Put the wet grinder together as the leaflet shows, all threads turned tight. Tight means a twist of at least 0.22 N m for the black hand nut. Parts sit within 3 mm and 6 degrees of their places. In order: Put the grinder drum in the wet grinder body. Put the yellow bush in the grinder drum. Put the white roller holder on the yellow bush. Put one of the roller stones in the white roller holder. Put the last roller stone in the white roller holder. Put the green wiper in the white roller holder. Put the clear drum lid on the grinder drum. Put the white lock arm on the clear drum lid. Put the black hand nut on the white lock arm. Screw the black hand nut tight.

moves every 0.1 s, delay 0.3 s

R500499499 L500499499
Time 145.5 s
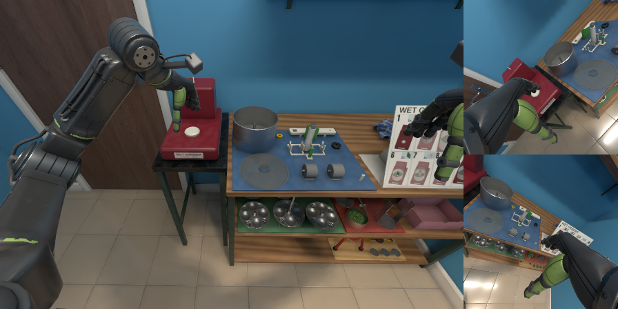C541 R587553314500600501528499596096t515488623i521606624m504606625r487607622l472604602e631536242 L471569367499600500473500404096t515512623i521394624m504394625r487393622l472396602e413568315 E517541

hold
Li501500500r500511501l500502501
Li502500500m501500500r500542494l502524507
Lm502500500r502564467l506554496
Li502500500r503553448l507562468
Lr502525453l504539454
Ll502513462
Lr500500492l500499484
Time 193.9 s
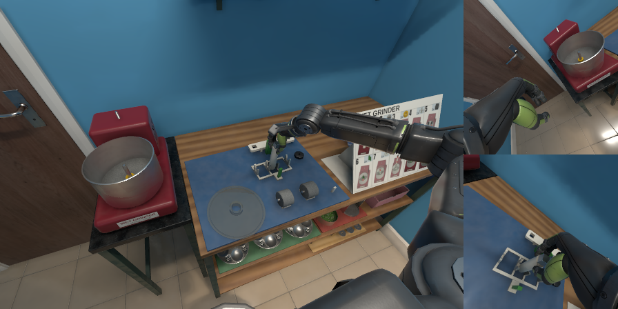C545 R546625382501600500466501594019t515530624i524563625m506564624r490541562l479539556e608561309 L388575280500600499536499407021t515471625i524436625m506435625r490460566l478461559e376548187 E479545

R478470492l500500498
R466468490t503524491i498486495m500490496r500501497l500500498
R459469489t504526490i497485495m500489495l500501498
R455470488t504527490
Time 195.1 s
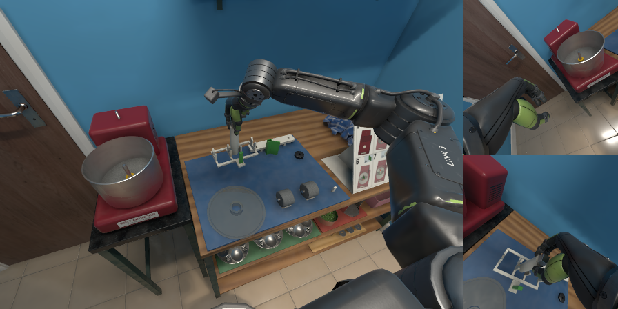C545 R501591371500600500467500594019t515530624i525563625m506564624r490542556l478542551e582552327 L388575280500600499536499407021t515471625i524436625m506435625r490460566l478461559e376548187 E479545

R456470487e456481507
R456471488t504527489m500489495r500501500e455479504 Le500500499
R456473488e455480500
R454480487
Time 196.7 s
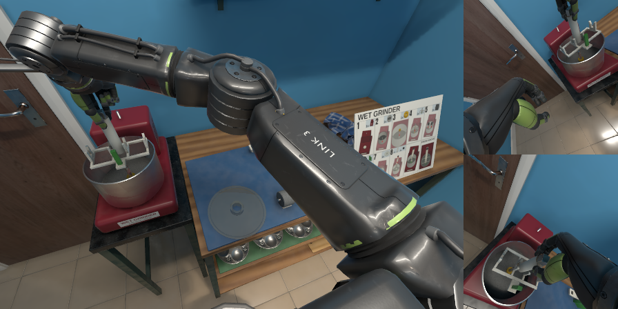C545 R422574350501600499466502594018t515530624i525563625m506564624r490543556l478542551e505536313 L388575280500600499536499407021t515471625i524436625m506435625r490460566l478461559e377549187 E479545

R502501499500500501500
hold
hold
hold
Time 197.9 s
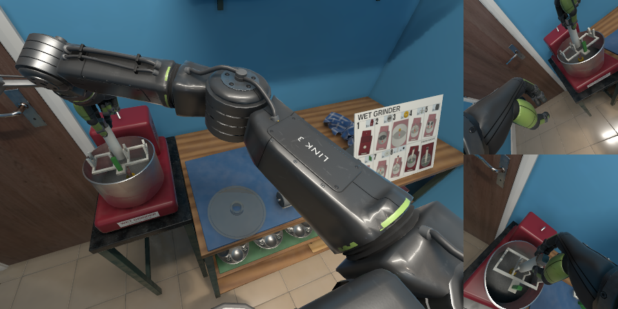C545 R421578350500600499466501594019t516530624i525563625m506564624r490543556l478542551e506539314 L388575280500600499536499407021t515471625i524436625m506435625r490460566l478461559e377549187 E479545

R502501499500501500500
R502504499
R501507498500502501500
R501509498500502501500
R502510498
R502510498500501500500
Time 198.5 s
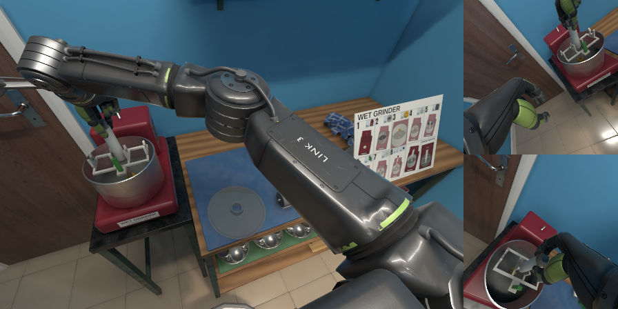C545 R421579350500600499468501595019t516530624i525563625m506564624r490543556l478542551e506540314 L388575280500600499536499407021t515471625i524436625m506435625r490460566l478461559e377549187 E479545

R502510498
R502511498500501500500
R502515499
R501518499
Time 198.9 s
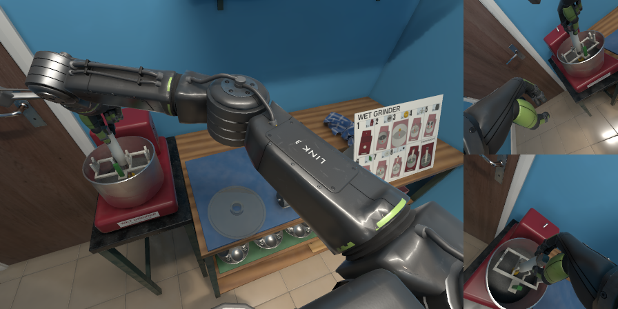C545 R421585350499600499470501595019t516530624i525563625m506564624r490543556l478542551e506543315 L388575280500600499536499407021t515471625i524436625m506435625r490460566l478461559e377549187 E479545

R501520500e499507499
R502519499e498508500
R502515499e500510500
R502510499e500508500
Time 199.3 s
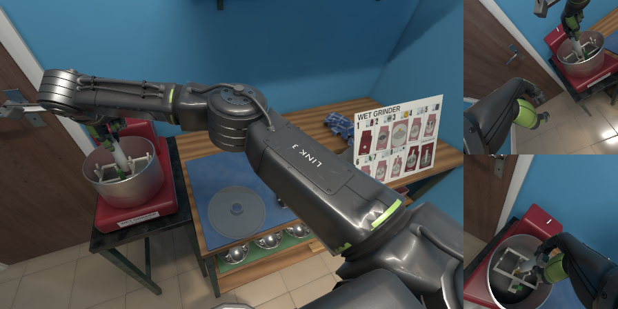C545 R421592350499600499470501595019t516530624i525563625m506564624r490543556l478542551e506546315 L388575280500600499536499407021t515471625i524436625m506435625r490460566l478461559e377549187 E479545

R502506500e498504499 Le501499498
R501501500e498499497
R501500499e498501498 Le500504500
hold
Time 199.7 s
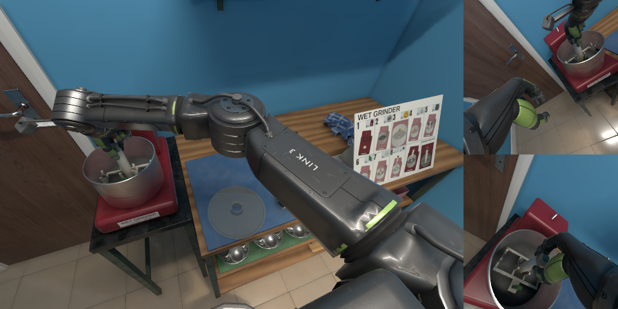C545 R421600350499600499470501595019t516530624i525563625m506564624r490543556l478542551e506550316 L388576280500600499536499407021t515471625i524436625m506435625r490460566l478461559e377549187 E479545

R502499499i496483493
hold
hold
Rt505530488i497481493m499487495
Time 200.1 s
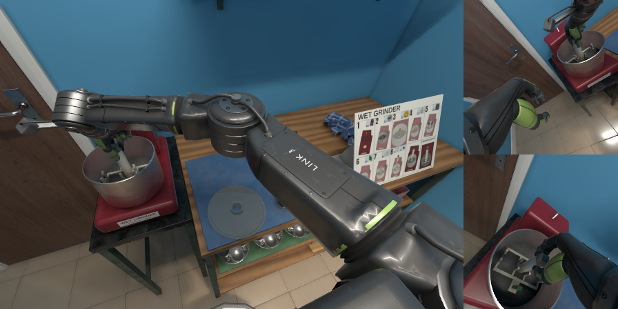C545 R421599350499600499470501595018t516530624i525564625m506564624r490543556l478542551e506549316 L388575280500600500536499407021t515471625i524436625m506435625r490460566l478461559e377549187 E479545

Rt502517495i499489497m500493498
Rt500502500i500499500m500499500
Rt500498500i500502500m501502500
Rt500496500i499504500m500504500
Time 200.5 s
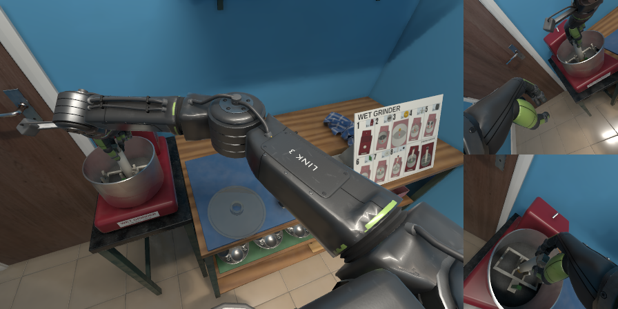C545 R421599350499600499470501595019t517530624i523564625m506564624r490543556l478542551e506549316 L388575280500600499536499407021t515471625i524436625m506435625r490460566l478461559e377549187 E479545

Rt500493500i500507500m500508500r500499502l500499501
Rt499492500i500507500m500509500r500497503l500499503
Rt499495500i500504500m500504500r500498506l501498506
Rt499498500r500500504
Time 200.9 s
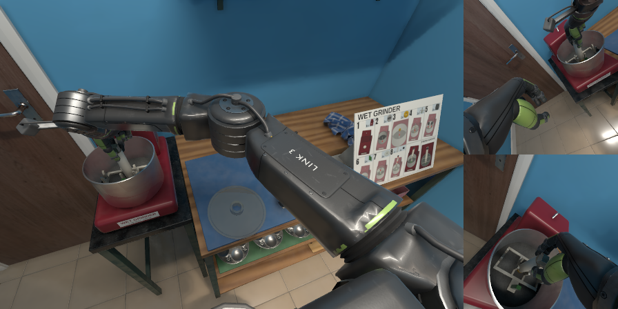C545 R421599350499600499470501595025t516527624i523567625m506567625r490543556l478542551e506549316 L388575280500600499536499407021t515471625i524436625m506435625r490460566l478461559e377549187 E479545

R502496499t499491500i500509500m500508501r500500503l500499503
R503489499t499482500i500518500m500518501r500500502l500500502
R508482500t500484500r500500502l500500502
R517477500499500500500r500500502
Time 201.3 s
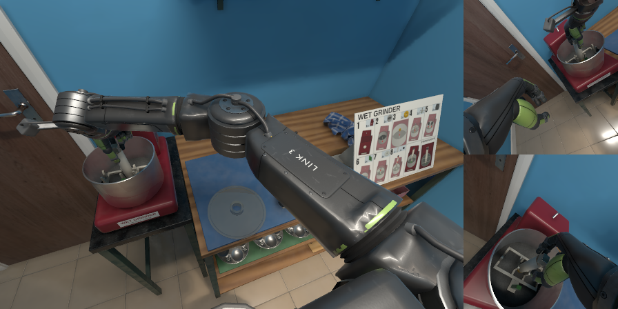C545 R421599350499600499470501595037t515521624i524573626m506573625r490541562l479539556e506549316 L388575280500600499536499407021t515471625i524436625m506435625r490460566l478461559e377549187 E479545

R528480500499500499500r500500502l501500502
R541491500499499498500r500500502
R549502500499499498500e543496521
R553508500498500498500r500499501
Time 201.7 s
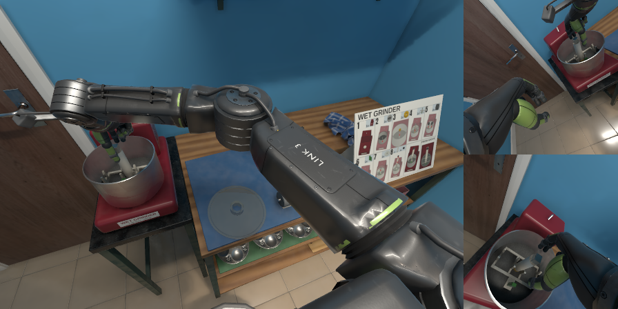C545 R426592350499600498470502595071t515504624i524590626m506590626r490541564l478539558e513545320 L388575280500600499536499407021t515471625i524436625m506435625r490460566l478461559e377549187 E479545

R553511499498500498500
R553512499499500498500
R553513500499499497500
R552514500498499497500e547505506
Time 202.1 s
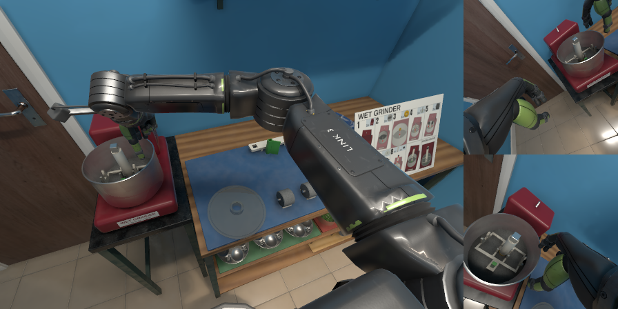C545 R447592350502600497470504595072t515503624i524590626m506590626r490540566l479539559e533544329 L388574280500600499536499407021t515471625i524436625m506435625r490460566l478461559e377549187 E479545

R552515500498500498500e546504502 Le500495497
R552514500499500498500e546504499
R552515500498500498500
R552513500498499498500
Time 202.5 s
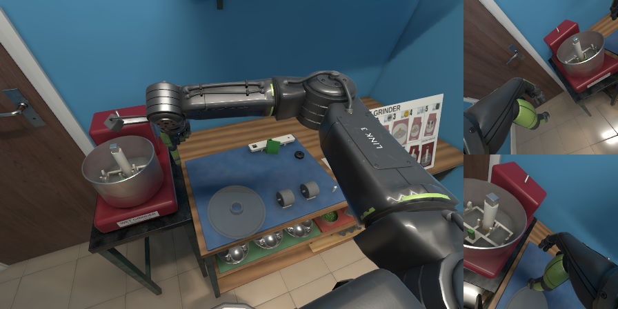C545 R470599350505600496469506595072t515503624i524590626m506590626r490540566l479539559e555548332 L388575280500600499536499407021t515471625i524436625m506435625r490460566l478461559e377548186 E479545

R552514500499499497500
R552514500499500498500
R551514500499500498500e546503483
R552515500499499498500
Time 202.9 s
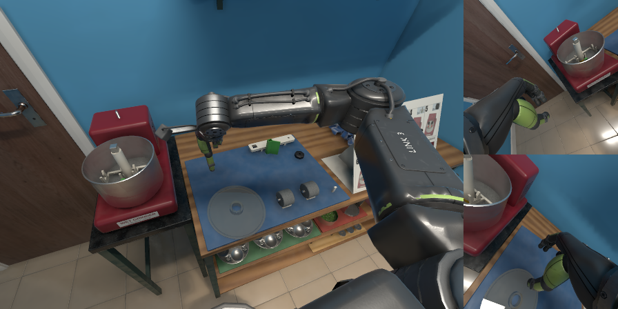C545 R492605350508599494468508594072t515503624i524590626m506590626r490540566l479539559e576551329 L388574280500600500536499407021t515471625i524436625m506435625r490460566l478461559e377549187 E479545

R551514500499499498500
R552515500498500498500
R552514500499500498500
R551514500499500498500
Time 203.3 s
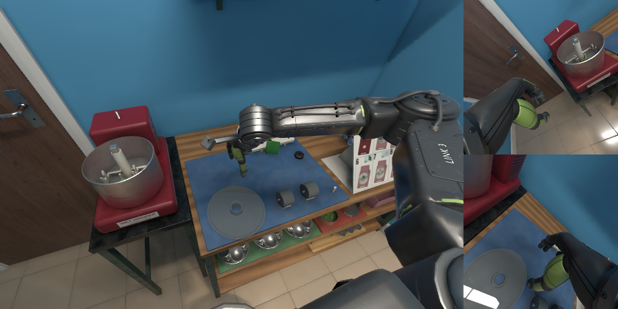C545 R515612351511599493468510594072t515503624i524590626m506590626r490540566l479539559e596553320 L388575280500600499536499407021t515471625i524436625m506435625r490460566l478461559e376548187 E479545

R551514500499500498500
R551514500499500498500
R551514500499499498500
R551514500
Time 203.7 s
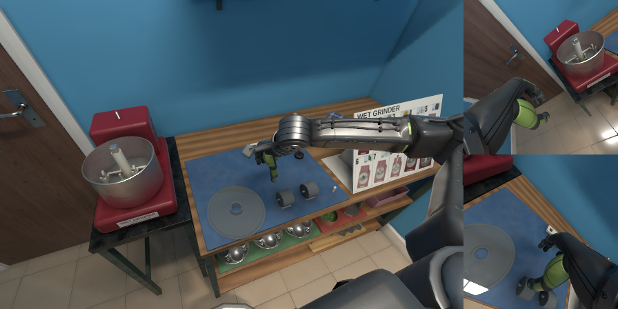C545 R537619351514599491468513594072t515503624i524590626m506590626r490540566l479539559e612555306 L388575280500600499536499407021t515471625i524436625m506435625r490460566l478461559e376549187 E479545

R549514500500500498500
R544515500500500498500
R535514501
R522511501500500499500
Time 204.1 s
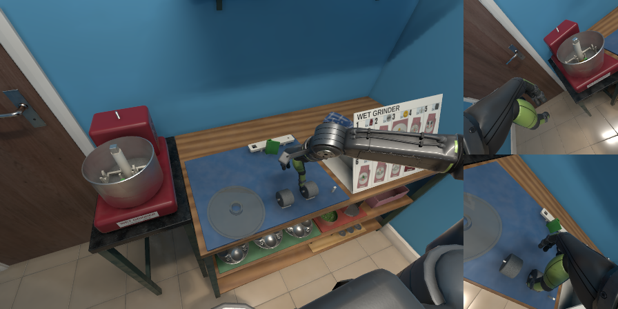C545 R560626351517598490467515593072t515503624i524590626m506590626r490540566l479539559e623555291 L388575280500600499536499407021t515471625i524436625m506435625r490460566l478461559e376549187 E479545

R511507500
hold
hold
hold
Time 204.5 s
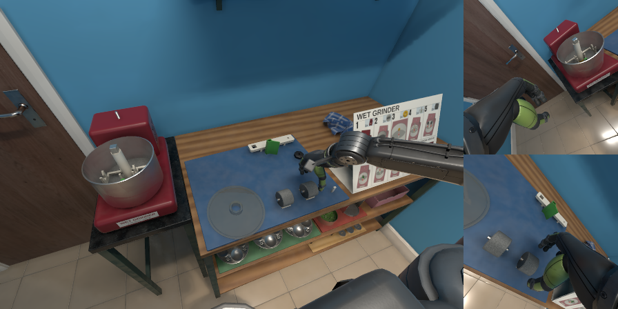C545 R573631351519598490468516593072t515503624i524590626m506590626r490540566l479539559e625555286 L387575280500600499536499407021t515471625i524436625m506435625r490460566l478461559e376549187 E479545

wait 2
R498500500
R497500500
hold
R499499499
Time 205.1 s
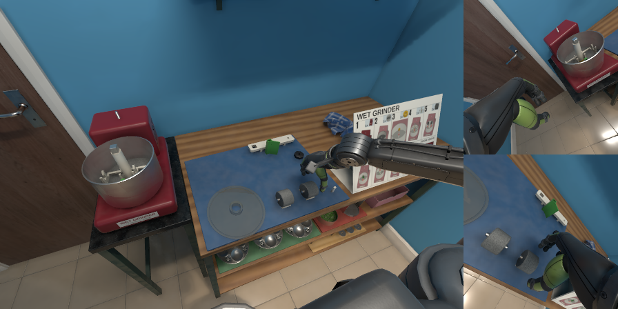C545 R574632351519598490468516593072t515503624i524590626m506590626r490540566l479539559e625555286 L388575280500600499536499407021t515471625i524436625m506435625r490460566l478461559e376549187 E479545

hold
hold
R501501500499500500500
R502503500
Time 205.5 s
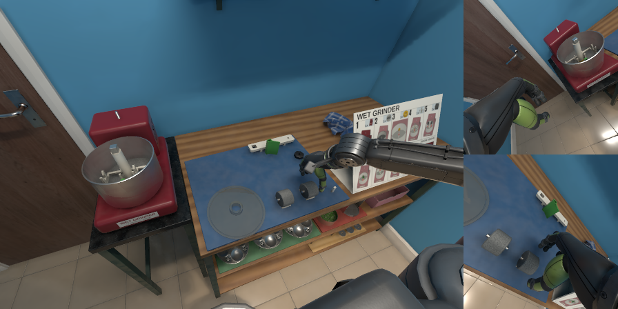C545 R573632351519598490468516593072t515503624i524590626m506590626r490540566l479539559e625555286 L388575280500600499536499407021t515471625i524436625m506435625r490460566l478461559e376549187 E479545

R502505501
R502508501
R502511500500499501500
R501513500
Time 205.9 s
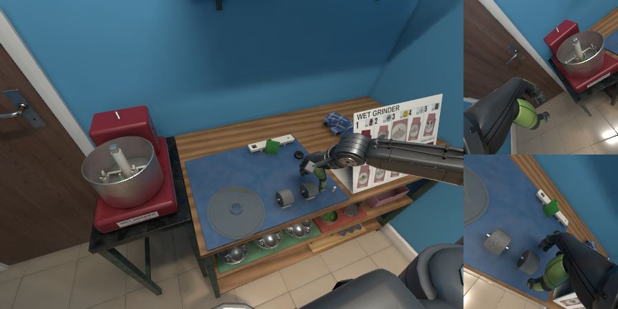C545 R573633351519598489468517593072t515503624i524590626m506590626r490540566l479539559e625555287 L388575280500600499536499407021t515471625i524436625m506435625r490460566l478461559e376549187 E479545

R501514500500500500500
R500514500
R500514500
R500513499t500506500i500496500m500495500
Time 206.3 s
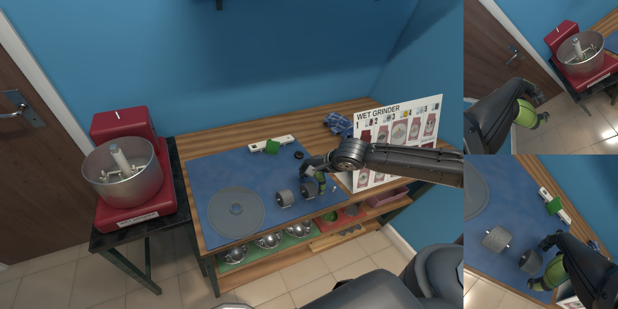C545 R574638352519598489467517593072t515503624i524590626m506590626r490540566l479539559e624556288 L388575280500600499536499407021t515471625i524436625m506435625r490460566l478461559e376549187 E479545

R500509499
R500506500t500506500i500496500m500495500
Rt500505500i500496500m500495500
Rt500505500i500496500m500495500
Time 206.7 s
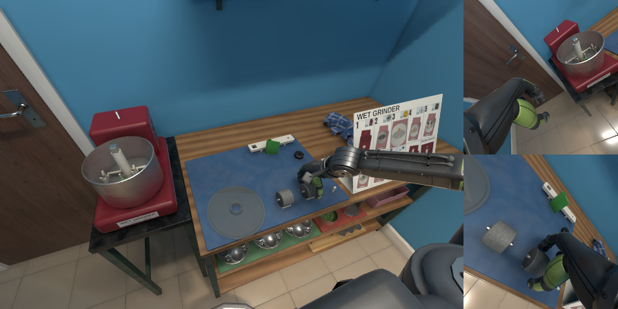C545 R574644352519598489467517593068t515506624i524589626m506588626r490540566l479539559e623557290 L388575280500600499536499407021t515471625i524436625m506435625r490460566l478461559e376549187 E479545

Ri500496500m500495500
R500499499t500504500i500495500m500494500
Rt500499500i500495500m500494500
Ri500495500m500500499
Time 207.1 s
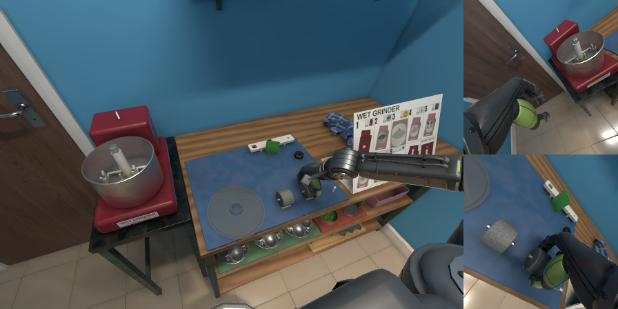C545 R574646352519598489467517593056t515512624i524584626m506582626r490540566l479539559e623557291 L388575280500600499536499407021t515471625i524436625m506435625r490460566l478461559e376549187 E479545

Rt500506500i500498500m500496499
Rt501521497i499492499m500490497r500501498l500500498
R500498499t502533493i499485498m500483496r500500497
R499493499t503536491i499482497m499481495l501500497
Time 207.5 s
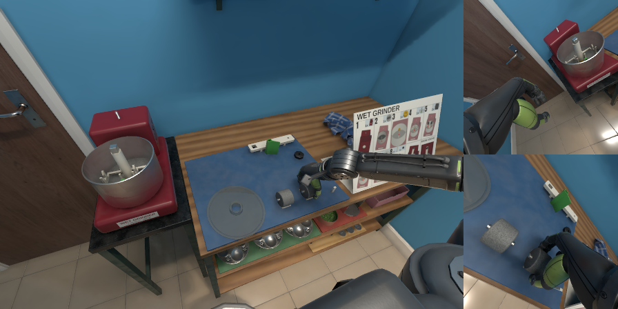C545 R574646352519598489467517593053t515511624i524580626m506580626r490540566l479539559e623557290 L388575280500600499536499407021t515471625i524436625m506435625r490460566l478461559e376549187 E479545

R497485500t503536490i499480496m499480494r500500497
R491474501m499480494r500500497l501501498
R482465500i498481496l500500498
R472463500501500500500r500500497l500500498
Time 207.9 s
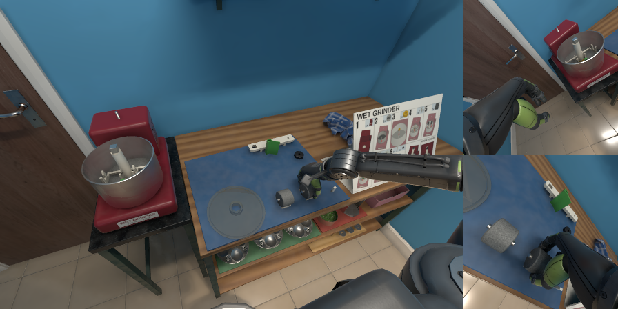C545 R574644351519598489467517593049t516515624i524579626m506579625r490540563l479539557e623557290 L388575280500600499536499407021t515471625i524436625m506435625r490460566l478461559e376549187 E479545

R463465500e492497517
R457469500501500501500r500501497l500501498e485496525 Le501499499
R453474501
R451479500501501500500
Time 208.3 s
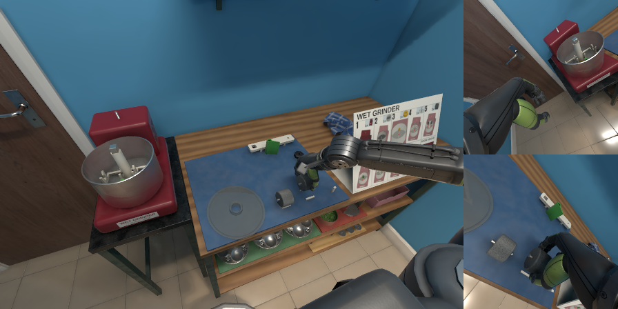C545 R564630352519598490467516593049t516515625i524579625m506579625r490540560l479540554e622556293 L388575280500600499536499407021t515471625i524436625m506435625r490460566l478461559e376548187 E479545

R451480500502501500500r500501498l500501498
R451480500502500501500
R451480500e465494534
R451480500501500501500r499501499e462491531
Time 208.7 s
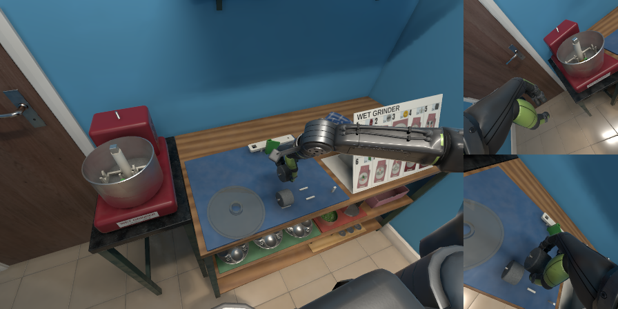C545 R544620352518598492468514594049t516515625i524579625m506579625r490541558l479541553e611555307 L388575280500600499536499407021t515471625i524436625m506435625r490460566l478461559e376549187 E479545

R451479500502500501500e458492529
R451479500502500501500e455491526
R451480500502501501500
R451480499502501501500
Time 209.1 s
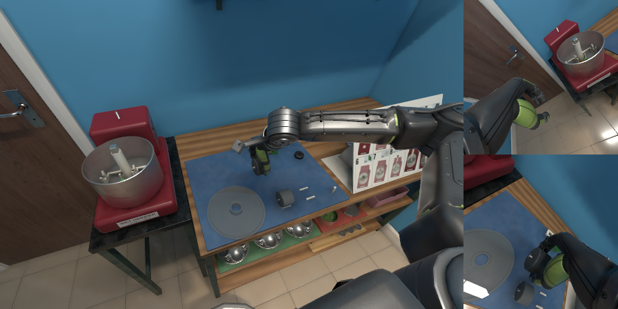C545 R522612352516598494468511594049t516515625i524579625m506579625r490542556l478541551e595552321 L388575280500600499536499407021t515471625i524436625m506435625r490460566l478461559e376549187 E479545

R451480499502500501500
R452480500502500501500
R452479500502500501500e451489509
R452479500502500501500e451487505 Le500499499
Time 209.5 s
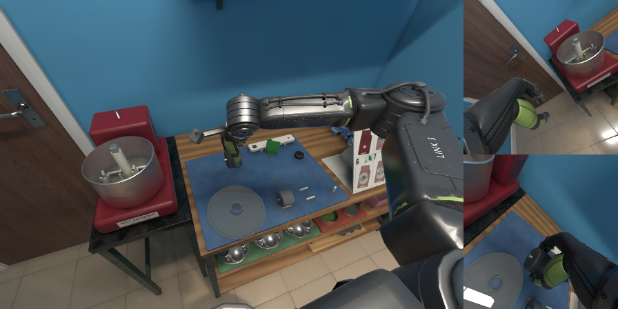C545 R499604353515599496468509594049t516515625i524579625m506579625r490542556l478541551e574548329 L388575280500600499536499407021t515471625i524436625m506435625r490460566l478461559e376549187 E479545

R452480500502500501500e451488501
R452481500502500501500e451491498 Le499505501
R452478500503500501500e451491495
R452479500e450490491
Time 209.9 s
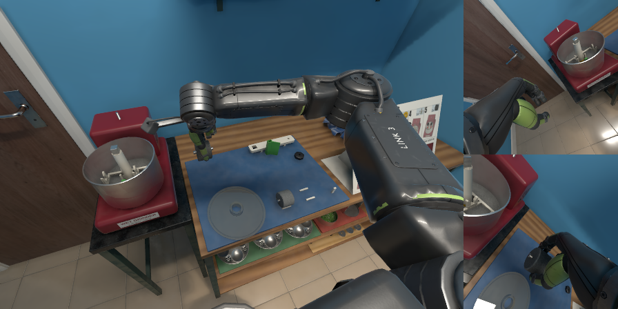C545 R478596353514599498468506595049t516515625i524579625m506579625r490542556l478541551e553544331 L388575280500600499536499407021t515471625i524436625m506435625r490460566l478461559e377549187 E479545

R452481500502501501500t501536489r500501500
R452479501
R454480500502500502500
R461488500503500502500
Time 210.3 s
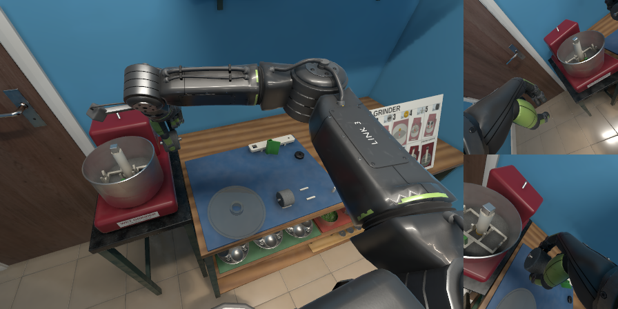C545 R456588353514599500469504595049t516515625i524579625m506579625r490542556l478541551e531539327 L388575280500600499536499407021t515471625i524436625m506435625r490460566l478461559e377549187 E479545

R470498500
R483513501
R493525500e490512496
R500532500
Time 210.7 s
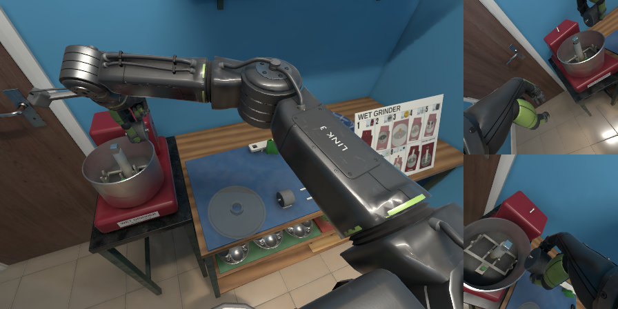C545 R436582354513599503469501595049t515515624i523578625m506579625r490543556l478541551e513539319 L388575280500600499536499407021t515471625i524436625m506435625r490460566l478461559e377549187 E479545

R502534500
R502533500
R501530499e498525501
R501522498 Le501496497
